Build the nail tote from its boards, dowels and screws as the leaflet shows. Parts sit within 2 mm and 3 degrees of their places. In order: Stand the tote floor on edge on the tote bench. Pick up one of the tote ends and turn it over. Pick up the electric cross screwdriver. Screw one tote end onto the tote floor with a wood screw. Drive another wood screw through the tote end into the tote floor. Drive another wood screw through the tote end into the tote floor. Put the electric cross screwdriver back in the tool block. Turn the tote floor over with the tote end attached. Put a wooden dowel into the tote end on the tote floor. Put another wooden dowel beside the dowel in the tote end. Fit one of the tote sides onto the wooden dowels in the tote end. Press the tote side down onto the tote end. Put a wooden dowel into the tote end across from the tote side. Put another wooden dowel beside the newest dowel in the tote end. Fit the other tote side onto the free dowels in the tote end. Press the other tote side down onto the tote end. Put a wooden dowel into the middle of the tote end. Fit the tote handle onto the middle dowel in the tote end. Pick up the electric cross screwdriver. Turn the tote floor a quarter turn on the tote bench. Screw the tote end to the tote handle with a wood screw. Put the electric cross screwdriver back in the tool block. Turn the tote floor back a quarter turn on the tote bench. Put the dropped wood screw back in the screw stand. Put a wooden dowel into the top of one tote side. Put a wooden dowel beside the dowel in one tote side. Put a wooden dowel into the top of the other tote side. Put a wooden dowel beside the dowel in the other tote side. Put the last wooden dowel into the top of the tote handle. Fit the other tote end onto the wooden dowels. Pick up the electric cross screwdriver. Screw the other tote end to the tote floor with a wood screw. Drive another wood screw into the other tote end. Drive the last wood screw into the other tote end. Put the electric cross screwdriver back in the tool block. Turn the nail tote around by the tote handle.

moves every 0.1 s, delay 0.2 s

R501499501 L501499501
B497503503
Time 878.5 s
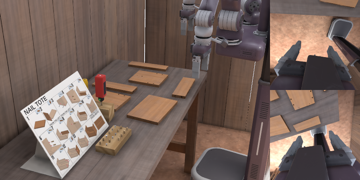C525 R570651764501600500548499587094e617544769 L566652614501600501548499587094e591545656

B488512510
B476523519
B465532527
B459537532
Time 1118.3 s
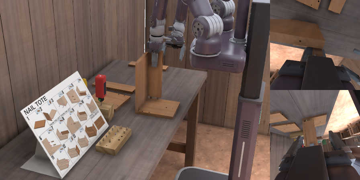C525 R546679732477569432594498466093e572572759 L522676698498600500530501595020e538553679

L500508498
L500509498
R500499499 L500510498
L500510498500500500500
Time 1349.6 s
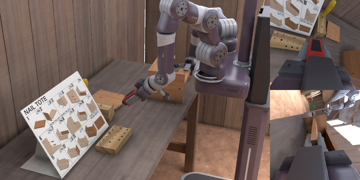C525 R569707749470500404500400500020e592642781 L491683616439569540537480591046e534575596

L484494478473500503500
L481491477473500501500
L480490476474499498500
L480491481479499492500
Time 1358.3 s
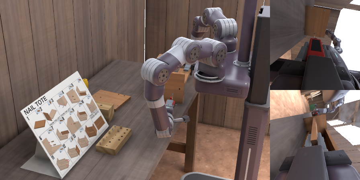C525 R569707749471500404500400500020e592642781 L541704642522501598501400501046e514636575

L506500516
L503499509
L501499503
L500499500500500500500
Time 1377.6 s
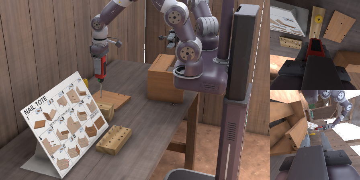C525 R545667764470500405500400500040e571607787 L457667653498600501532500595046e511566639

hold
R501499499
hold
hold
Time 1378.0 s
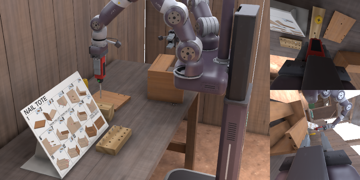C525 R544668765470500405500400500040e571608787 L456668653499600501532500595046e510567640

hold
L499500499
L499502499
L499506499
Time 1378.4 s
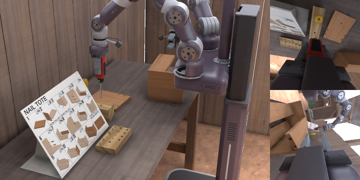C525 R544668765470500405500400500040e571608787 L456667653499600501532500595046e510567640

L499509499
L499509499
L500507499
hold
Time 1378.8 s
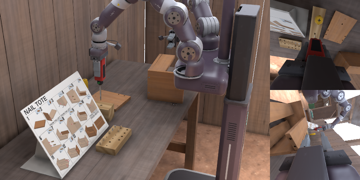C525 R544668765470500405500400500040e571608787 L455671653499600501532500595046e508569640

hold
L501498499
hold
L501499499
L501503499
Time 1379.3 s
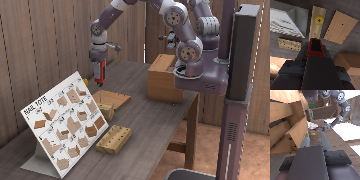C525 R544668765470500405500400500040e571608787 L455672653499600501532500595046e508569640

L502507498
L502510498
L502510498
hold
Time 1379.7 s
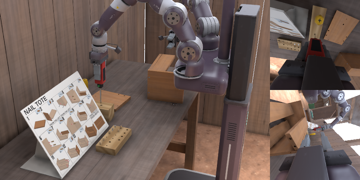C525 R544668765470500405500400500040e571608787 L456675653499600501532500595046e506570641

L501501499
hold
L501498499
hold
hold
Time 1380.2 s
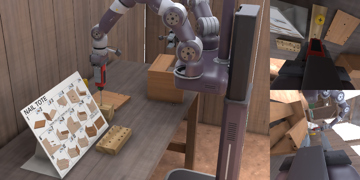C525 R544668765470500405500400500040e571608787 L456677653499600501532500595046e506571641

L501500499
L501502499
L501504499
L500504499
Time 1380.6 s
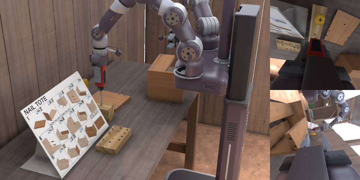C525 R544668765470500405500400500040e571608787 L456678653499600501532500595046e505572641

L500504499
L501504499
L501503499
hold
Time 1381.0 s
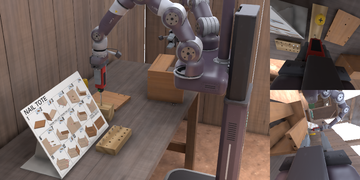C525 R544668765470500405500400500040e571608787 L456680653499600501532500595046e504573641

hold
hold
L501506499500501501500
L501515499
L500521499
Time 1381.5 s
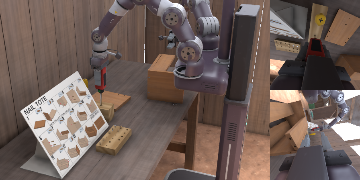C525 R544668765470500405500400500040e571608787 L456681653499600501532500595046e504573641

L500521499
L500516499
L500508499
L500502499
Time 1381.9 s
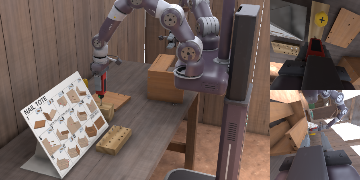C525 R544668765470500405500400500040e571608787 L456690653499600500533500595046e499579642

hold
hold
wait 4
L500498499500500500518
hold
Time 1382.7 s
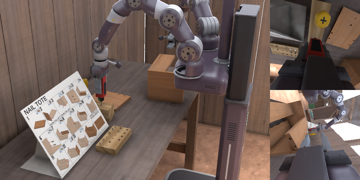C525 R544668765470500405500400500040e571608787 L456692653499600500533500595046e499579642

hold
hold
L501496499
L501488499
L501474499
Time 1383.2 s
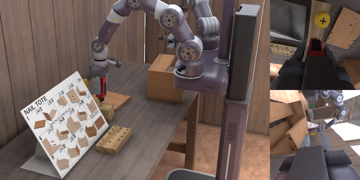C525 R544668765470500405500400500040e571608787 L456692653499600500533500595064e499579642

L502458499
L508453497499500498500
L518461493498500495500
L532481489497500490500
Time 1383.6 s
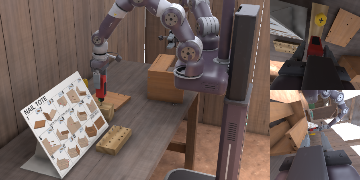C525 R544668765470500405500400500040e571608787 L456679653498600500533500595064e507571641

L544503485495500486500
L552521484494500483500
L554530485493499481500
L555534487493499480500
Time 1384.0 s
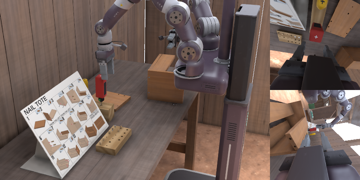C525 R544668765470500405500400500040e571608787 L471674649513599495533500595064e510568640

L553536490493500481500
L551537492494500481500
L550537493494500481500
L549537494494500481500
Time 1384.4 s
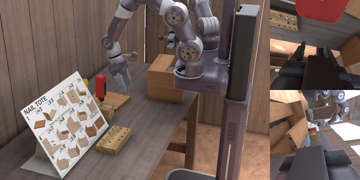C525 R544668765470500405500400500040e571608787 L493688645539591486532501595064e502577644

L550536494493500481500
L551535493493499481500
L550532493494499482500
L542526494495500485500
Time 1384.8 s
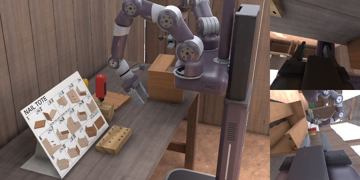C525 R544668765470500405500400500040e571608787 L514704643563574478532501595064e492596651

L530517494497500489500
L517509496498500494500
L507503498
hold
